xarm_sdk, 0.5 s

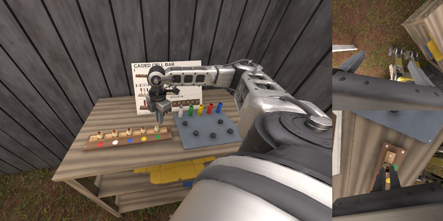R 394 -296 84, 0 0 -100, -100 3 0, 11. L 340 331 318, 0 0 -100, 0 -100 0, 110. Base. Head -44 38. Camera 102 -60 438, 56 -54 -62, -69 -72 0
right.set_servo_cartesian([394.0, -296.2, 84.4, 179.9, -0.2, -91.8])
right.set_gripper_position(87)
left.set_servo_cartesian([340.2, 331.2, 318.4, 180.0, 0.0, 0.0])
left.set_gripper_position(850)
base.move(0.0, 0.0, 0.0)
head.move(-43.9, 38.3)

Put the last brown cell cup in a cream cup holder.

right.set_servo_cartesian([400.4, -283.2, 81.0, 180.1, -0.1, -91.8])
right.set_gripper_position(72)
left.set_servo_cartesian([339.9, 331.0, 318.5, 180.0, 0.0, 0.0])
base.move(-0.1, 0.0, 0.0)
head.move(-43.8, 38.3)
